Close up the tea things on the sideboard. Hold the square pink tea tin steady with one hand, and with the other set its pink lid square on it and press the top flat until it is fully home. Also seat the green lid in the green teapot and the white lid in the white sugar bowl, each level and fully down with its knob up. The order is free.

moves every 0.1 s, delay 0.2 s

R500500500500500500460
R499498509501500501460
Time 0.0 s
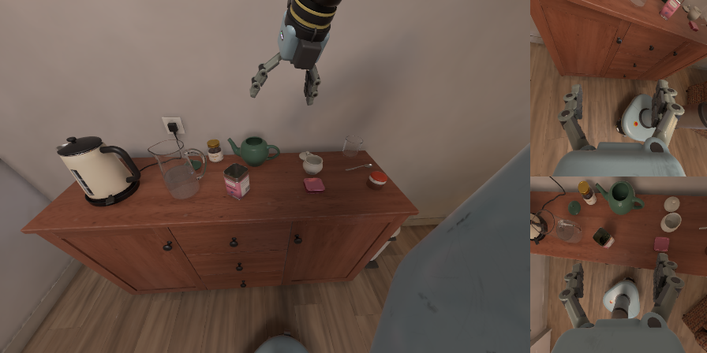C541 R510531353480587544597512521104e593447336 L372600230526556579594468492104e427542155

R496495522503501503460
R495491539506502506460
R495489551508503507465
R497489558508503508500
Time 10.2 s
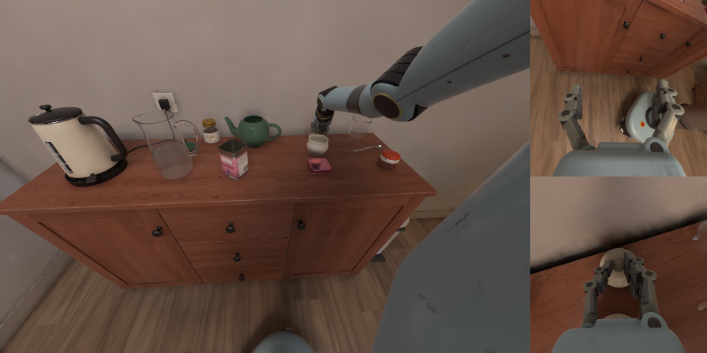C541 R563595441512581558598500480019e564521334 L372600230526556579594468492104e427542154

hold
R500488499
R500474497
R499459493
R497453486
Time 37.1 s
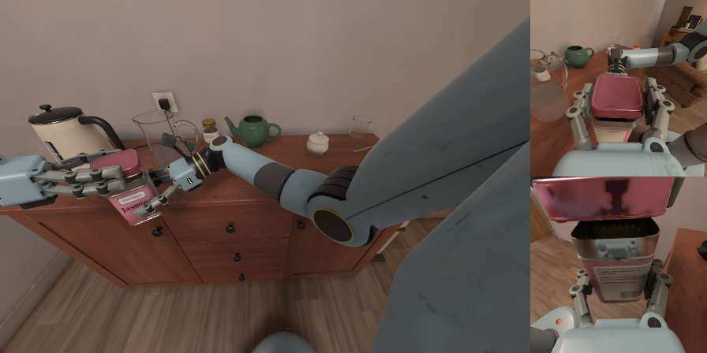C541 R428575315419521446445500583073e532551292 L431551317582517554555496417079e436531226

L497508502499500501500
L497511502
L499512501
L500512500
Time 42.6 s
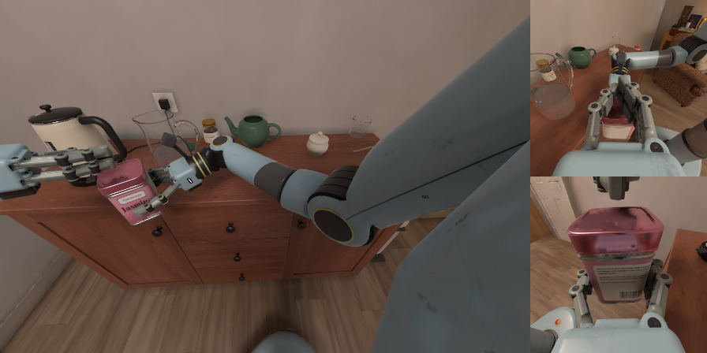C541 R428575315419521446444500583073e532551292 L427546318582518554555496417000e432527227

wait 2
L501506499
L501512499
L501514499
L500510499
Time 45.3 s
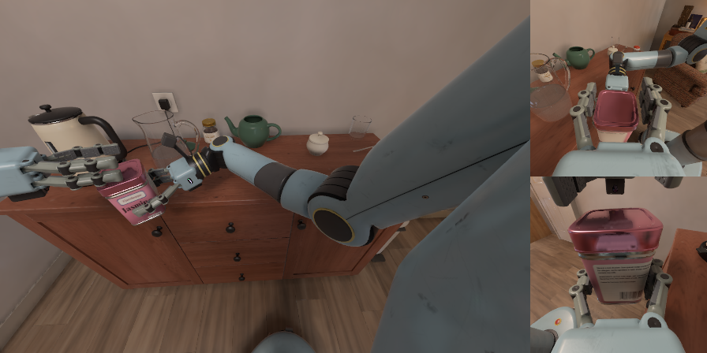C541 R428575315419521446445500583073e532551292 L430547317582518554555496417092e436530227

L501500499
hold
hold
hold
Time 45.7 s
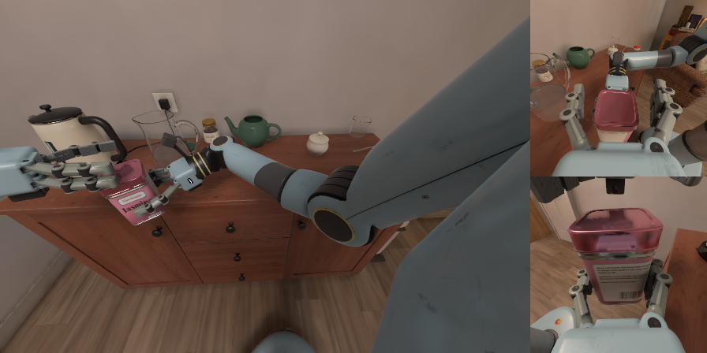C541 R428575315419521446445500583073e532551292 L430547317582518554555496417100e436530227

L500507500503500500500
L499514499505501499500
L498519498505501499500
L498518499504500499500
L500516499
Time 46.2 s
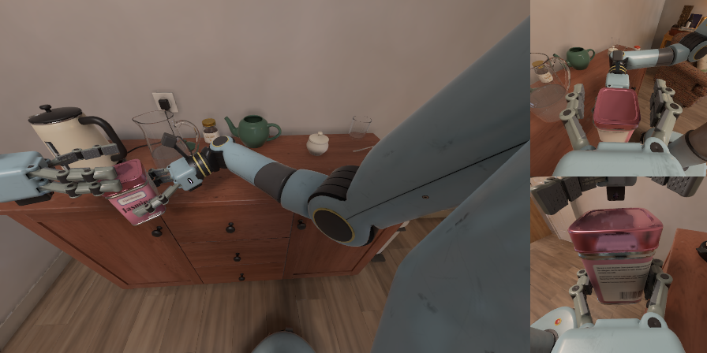C541 R428575315419521446445500583073e532551292 L430552317583515554555499416100e434529227

L501512500
hold
L500502500
hold
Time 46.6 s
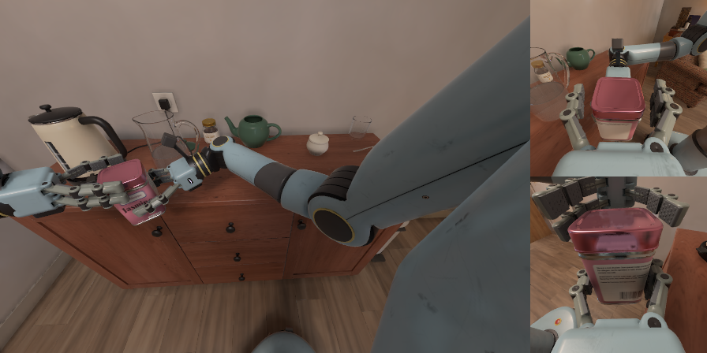C541 R428575315419521446445500583073e532551292 L430557317583513555555501416100e432527228

L500500499500500501460
L500499500500500500460
L500499500500500500460
L500499500500500500460
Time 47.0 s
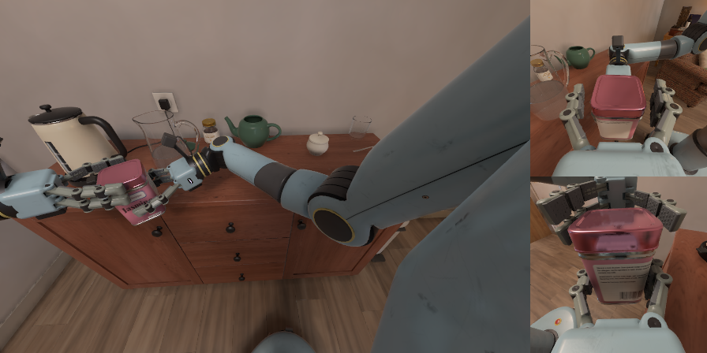C541 R428575315419521446445500583073e532551292 L430557317583514555555501416093e432527228

L501500500500500500460
L501500499500500500490
L500499499500500500490
L500499499500500500490
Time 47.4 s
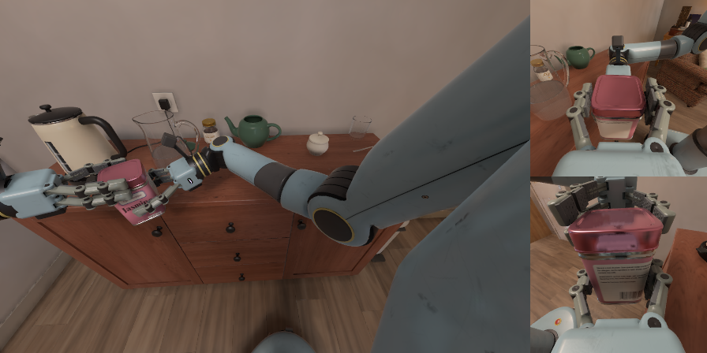C541 R428575315419521446445500583073e532551292 L430557317583513555555501416080e432527228

hold
hold
hold
hold
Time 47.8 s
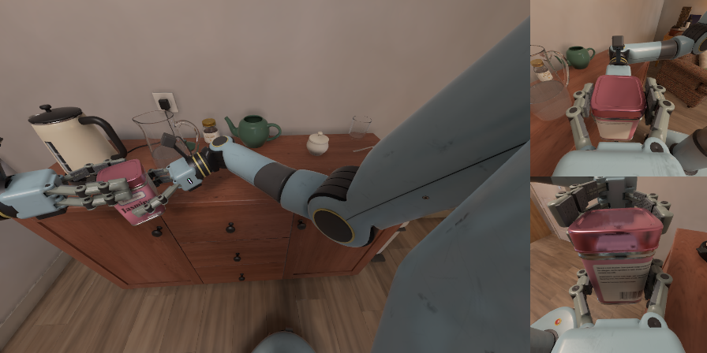C541 R428575315419521446445500583073e532551292 L430557317583513555555501417079e432527227

hold
L500498500
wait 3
L499497499
L499496499
L499496499
L500497499
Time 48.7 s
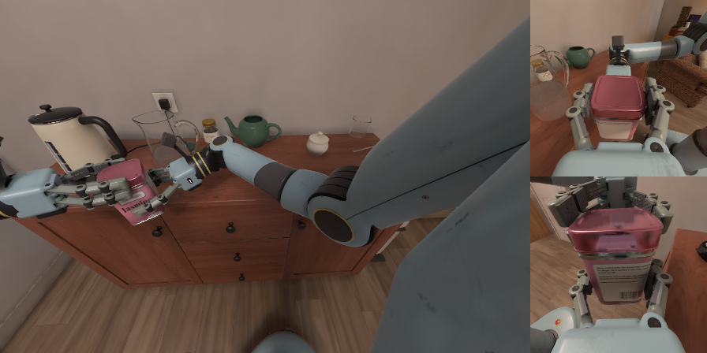C541 R428574315419521446445500583073e532551292 L430557317583513555555501417079e432527227

hold
hold
hold
hold
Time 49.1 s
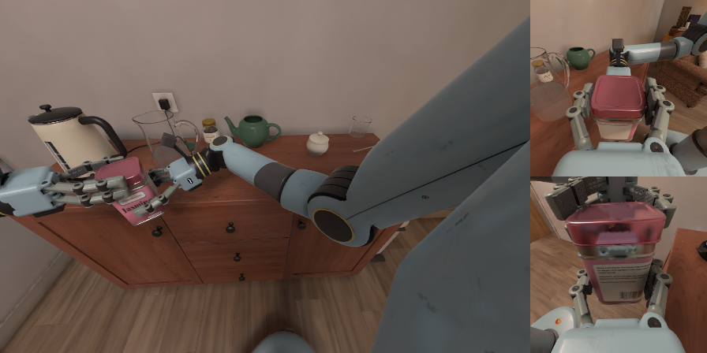C541 R428575315419521446445500583073e532551292 L430556317583513555555501416079e433527227

L500494499
L500488499
L500484499
L500485499
hold
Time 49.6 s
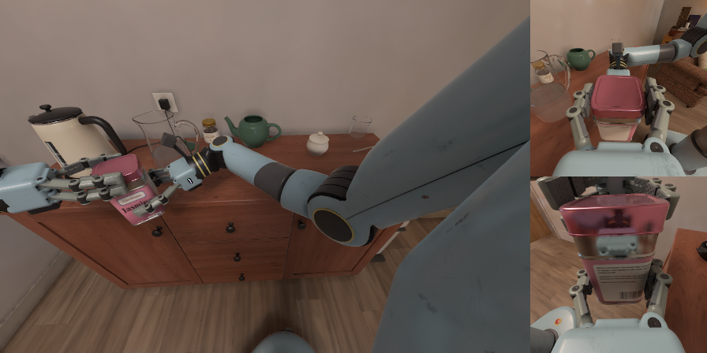C541 R428575315419521446444500583073e532551292 L430552317583514555555501417079e434529227

L500496499
hold
hold
hold
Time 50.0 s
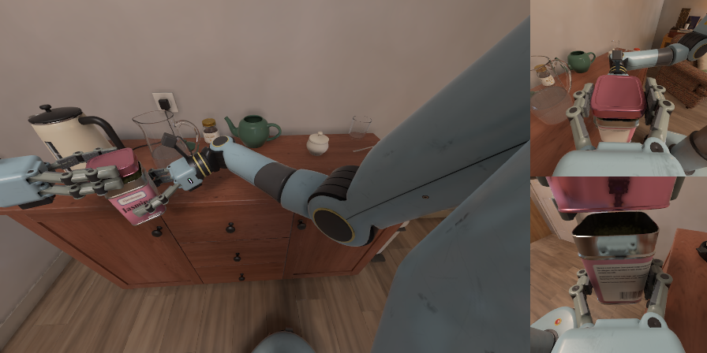C541 R428575315419521446445500583073e532551292 L430550317583513555555501416079e434529226

L501505501
L502510501
L502513501
L501512500
L501511500
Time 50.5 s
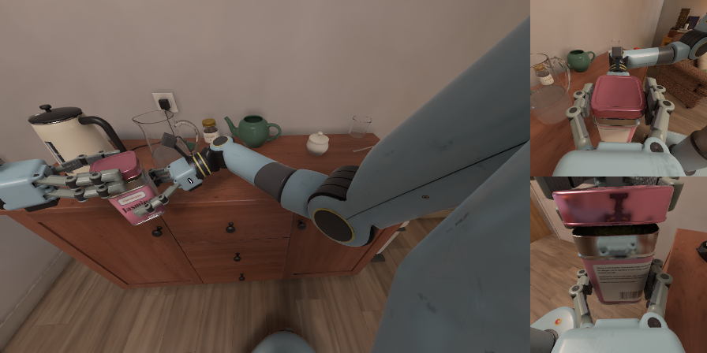C541 R428575315419521446445500583073e532551292 L430554317583513554555501416079e434528227

L501510500
L500507500
hold
hold
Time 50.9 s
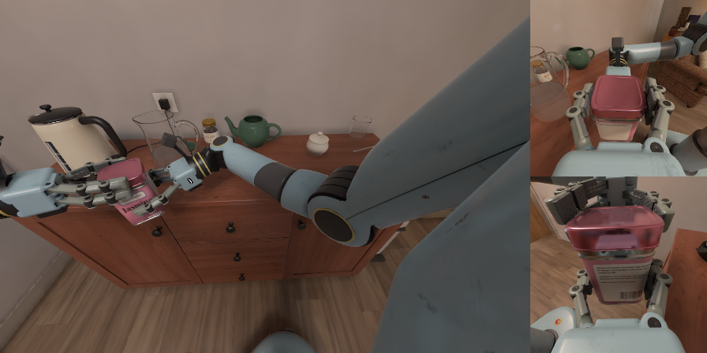C541 R428575315419521446445500583073e532551292 L430557317583513555555501416079e432527228

hold
L501500499500500500513
hold
hold
hold
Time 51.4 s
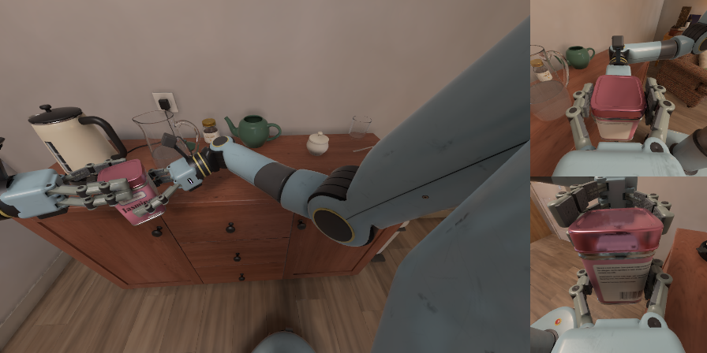C541 R428575315419521446445500583073e532551292 L430558317583513555555501416090e432527228

L500499500
hold
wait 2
L500489500
L500479500
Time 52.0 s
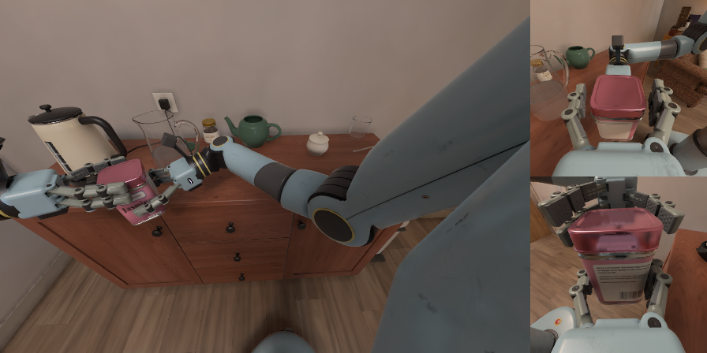C541 R428575315419521446445500583073e532551292 L430558317583513555555501416095e432527228

L501474500
L501477499
L501485499
hold
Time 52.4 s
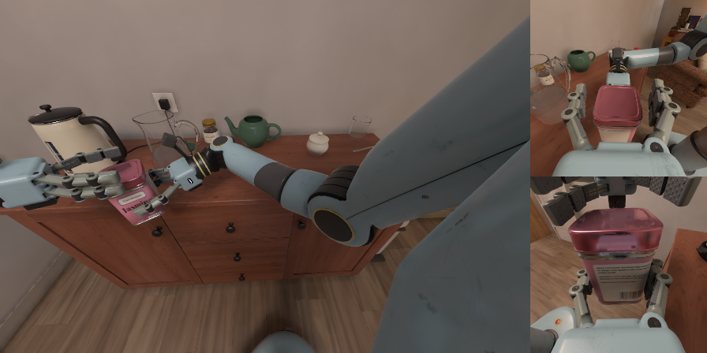C541 R428575315419521446444500583073e532551292 L430548317583514555555501417095e435529227

hold
L500499500500500500460
L500499500500500500460
L500499500500500500460
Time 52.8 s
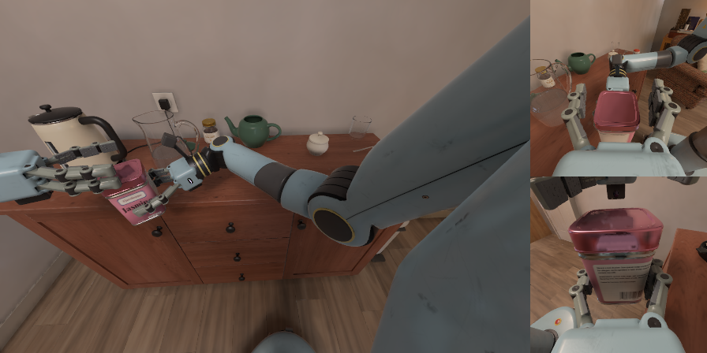C541 R428575315419521446445500583073e532551292 L430548317583514555555500416090e435530226

L500500499500500500460
L500500499500500500460
L500500499500500500460
L501499500500500500460
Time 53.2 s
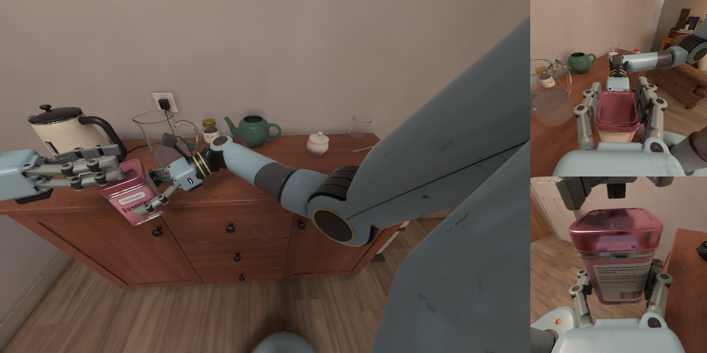C541 R428575315419521446445500583073e532551292 L430548317583513555555500416035e435530226

L501499500500500500472
hold
hold
L499500499
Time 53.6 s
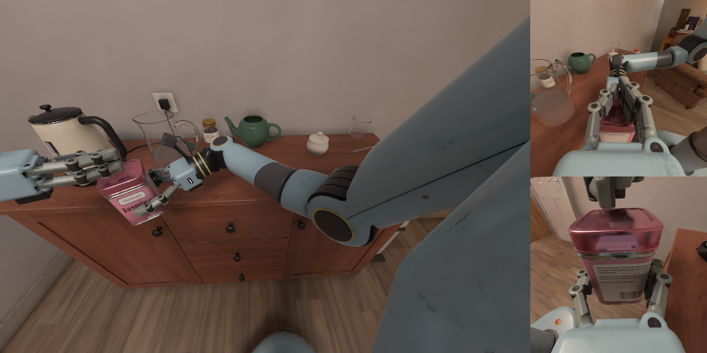C541 R428575315419521446445500583073e532551292 L430548317583513555555500416000e435530226

L493503499
L488506499
L489509499
L495510500
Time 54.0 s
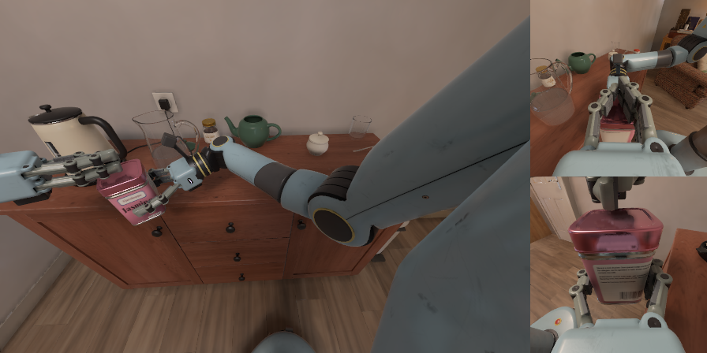C541 R428575315419521446445500583073e532551292 L427549317583513555555500416000e433528227

L500510500500500501500
L501511500
L500510499
hold
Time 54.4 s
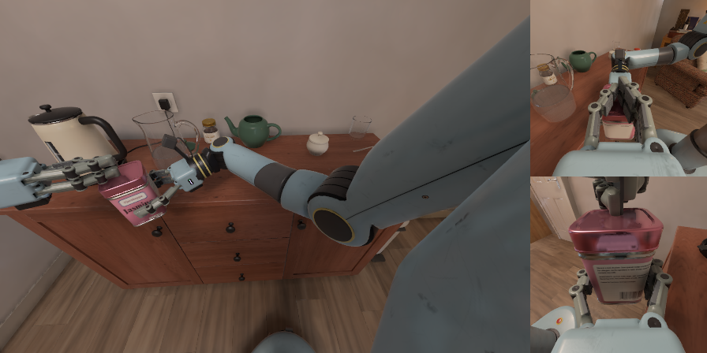C541 R429576315419522446445501583073e532551292 L427551317583513554555501416000e430525228

L500506499
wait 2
L500498500
L500491500
L500486499
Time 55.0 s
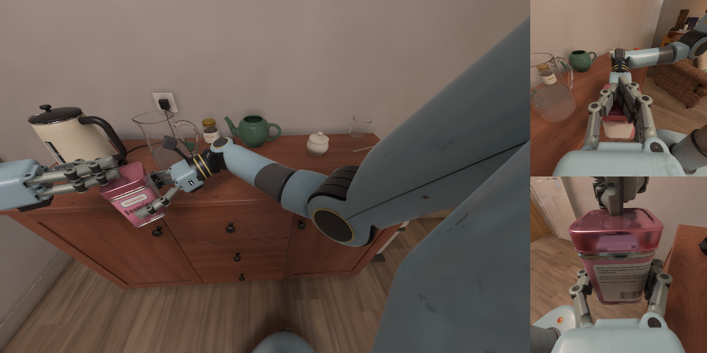C541 R429577315419522446445502583073e532551292 L426552317583512554555501416000e430525228

L501485499
L501489500
hold
hold
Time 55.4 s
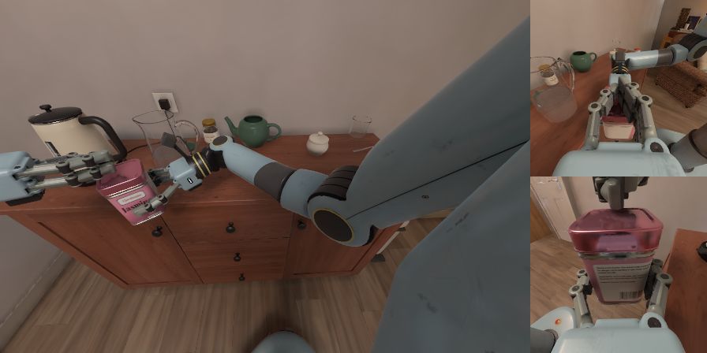C541 R428575315419521446444500583073e532551292 L426547317583514555555501416000e432527227

hold
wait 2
L504500500500500500540
L508500499500500500540
L510501499500500500540
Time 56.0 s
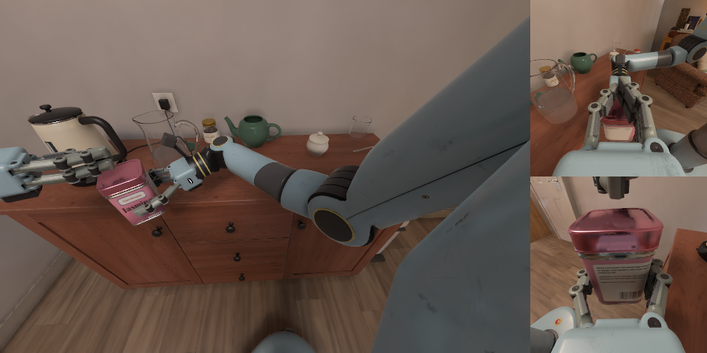C541 R428575315419521446445500583073e532551292 L427546317583514554555501416000e432528227

L509501499500500500540
L505501500500500500540
L502500500500500500540
L501499500501500500540
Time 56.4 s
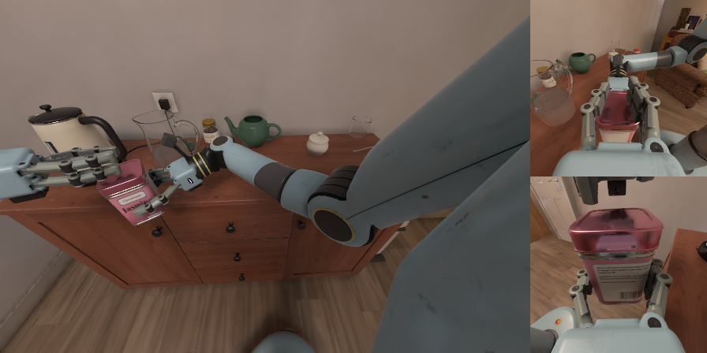C541 R428575315419521446445500583073e532551292 L430547317583514554555501416045e435530226

L501500499501500500533
L501508499
L500515499
L500519500
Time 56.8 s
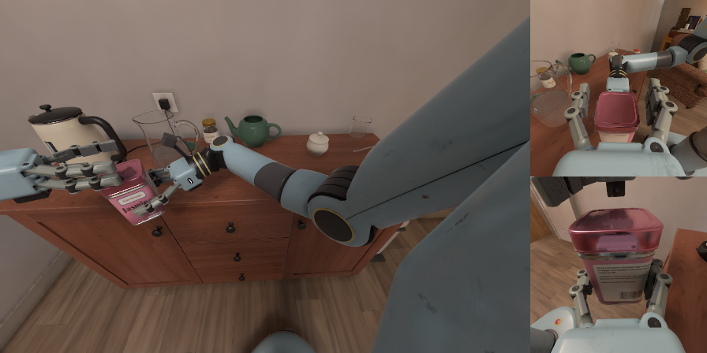C541 R428575315419521446445500583073e532551292 L430548317583514555555501416099e435530226

L500519500
L500517500
L500513499
hold
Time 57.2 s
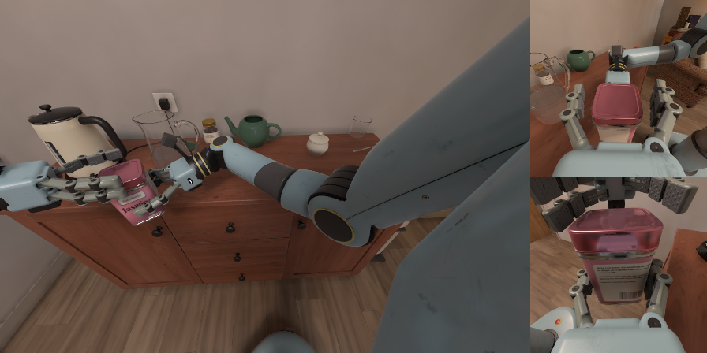C541 R428575315419521446445500583073e532551292 L430556317583513555555501416099e433528227

hold
hold
hold
L500500500500500500460
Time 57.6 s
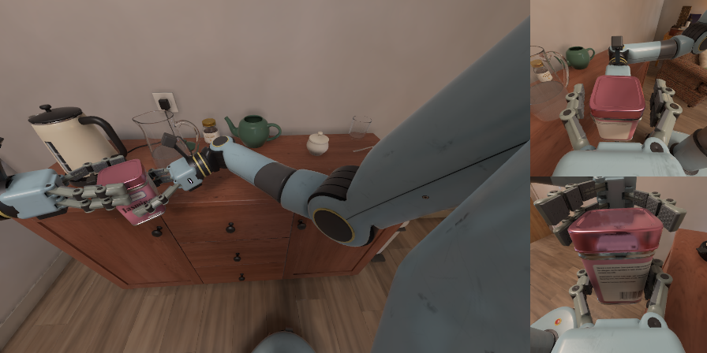C541 R428575315419521446445500583073e532551292 L430557317583513555555501417099e433528227

L500500500500500500460
L500500500500500500460
L501500499500500500460
L501500499500500500460
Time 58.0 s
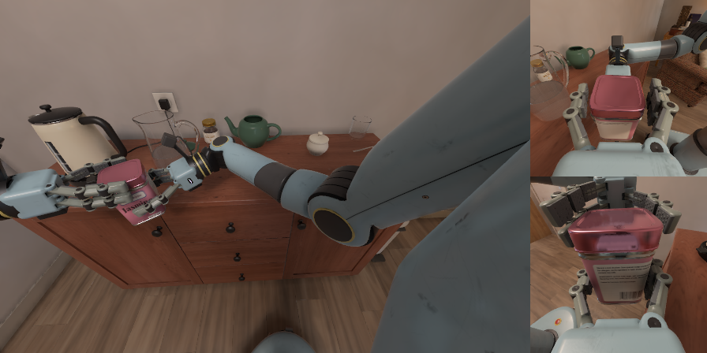C541 R429575315419521446444500583073e532551292 L430557317583513555555501417082e432527227

L501499499500500500490
L501499499499500500490
L501500499499500500490
L501500499
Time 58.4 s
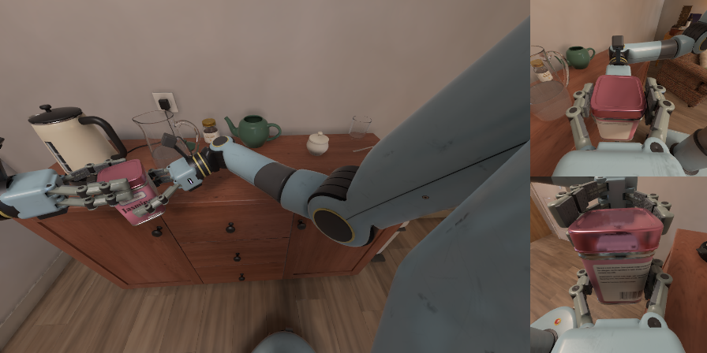C541 R428575315419521446444500583073e532551292 L430557317582514555555501417079e433528227

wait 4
L500500499500501500522
hold
hold
hold
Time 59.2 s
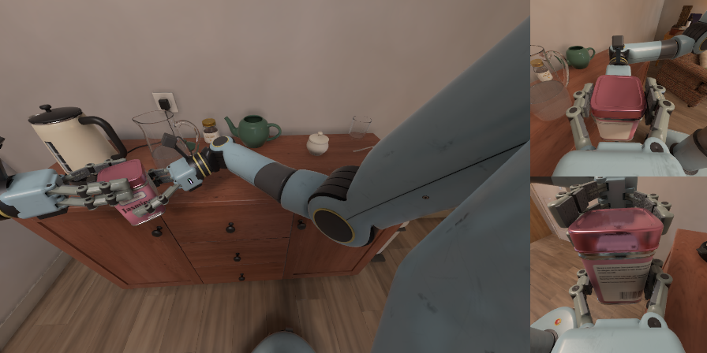C541 R428575315419521446445500583073e532551292 L430558317583513554555501416083e432527228

hold
hold
hold
hold
L492494495
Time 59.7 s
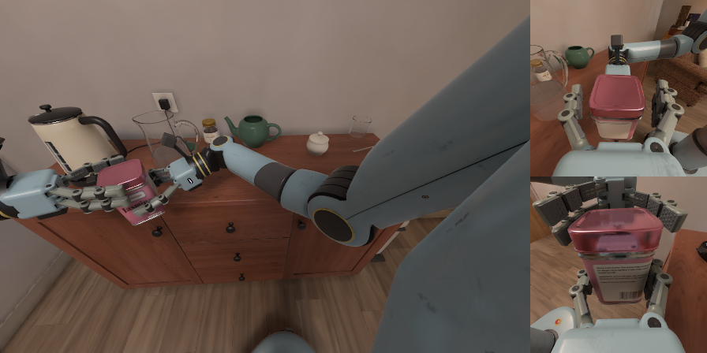C541 R428575315419521446445500583073e532551292 L430558317583514554555501416104e432527228

L483488489
L472481481
R501500501500501500500 L466478477
R507502510500505500500 L463475475
R515504521500510500500 L464476476
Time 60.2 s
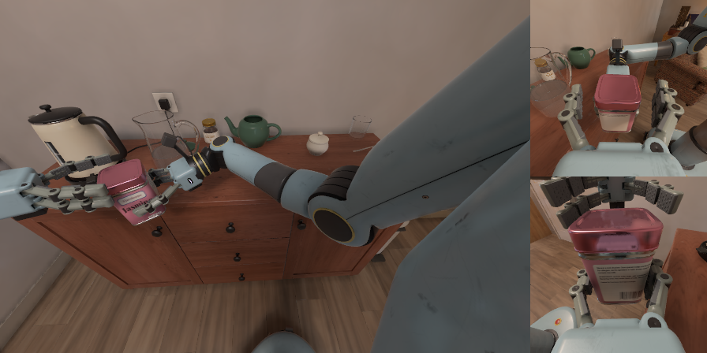C541 R428575315419521446445500583073e532551292 L422552312583514554555501416104e428527224

R523506532500515501500 L471480481
R527507538500518501500 L480486486
R528507539499520501500 L490492492
R527507537499521501500
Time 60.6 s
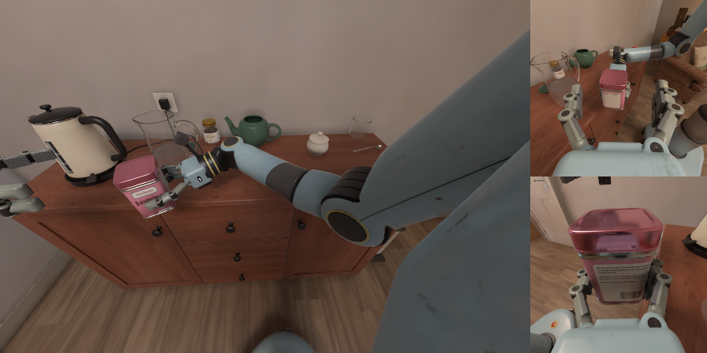C541 R435577324411521459458500591073e543552293 L409544303583514554555501416104e420524220

R525507535500521501500
R524506534500521501500
R524506533500521501500
R524507533500521501500
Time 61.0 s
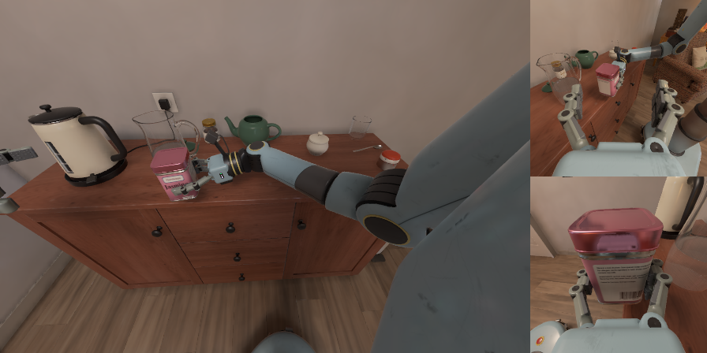C541 R446580341403519488488500599073e556553292 L407542302583514554555501416104e420524219

R524507533500521501500 L500499500
R524507533500521501500
R525507534500521500500
R527509535500521500500
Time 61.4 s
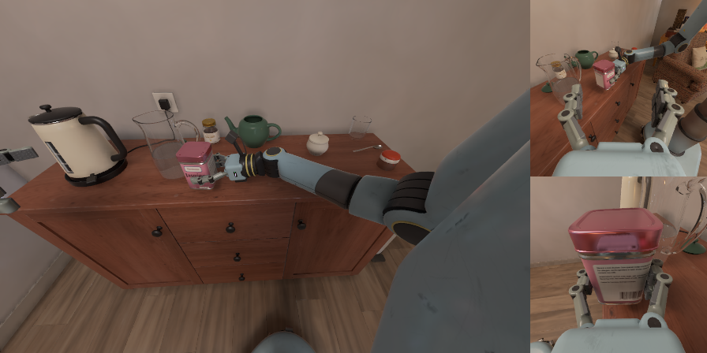C541 R455583354403518516516501599073e564552290 L407542302583514554555501416104e420524219

R529509538500521501500
R530513538500520501500
R526516534500517500500
R521519527500514500500
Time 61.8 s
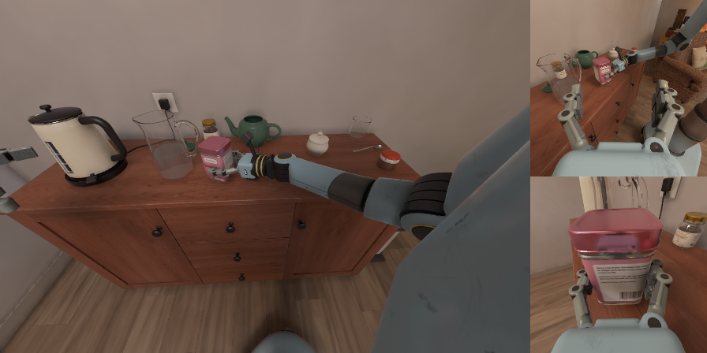C541 R466587369411517541542502591073e568551290 L407542302583514554555501416104e420524219

R512518515
R505515505
R500508500
hold
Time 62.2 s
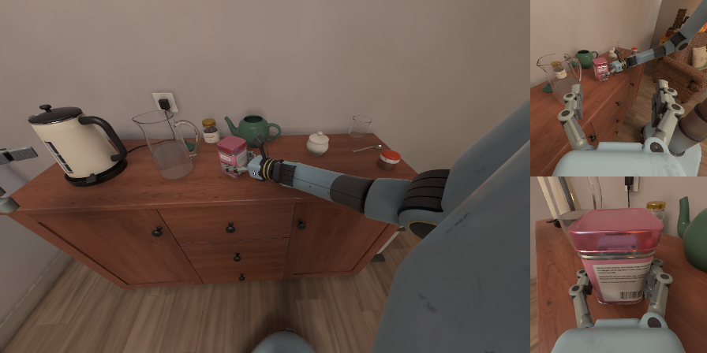C541 R472594377416517552553502585073e566551291 L407542302583514554555501416104e420524219

hold
R500502500
hold
hold
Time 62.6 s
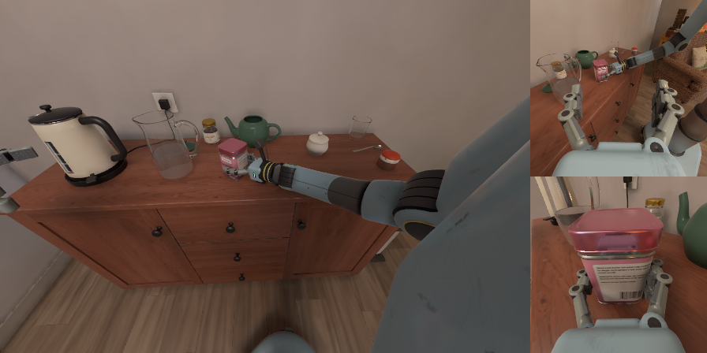C541 R472594377416516552553501585073e566552291 L407542302583514554555501416104e420524219

R500502500499501500529
hold
hold
hold
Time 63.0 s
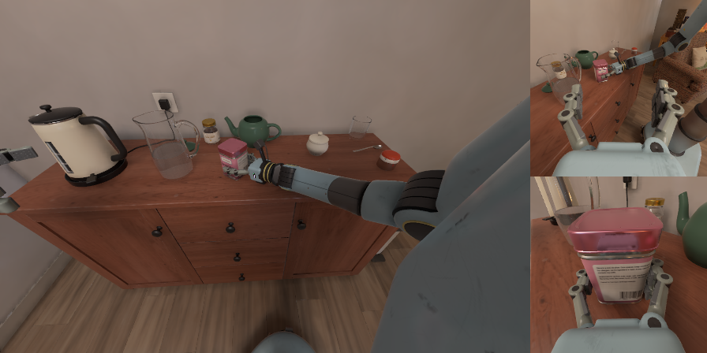C541 R472595377417516553554501584084e565552291 L407542302583514554555501416104e420524219

hold
hold
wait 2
R511495493
R523489485500499499500
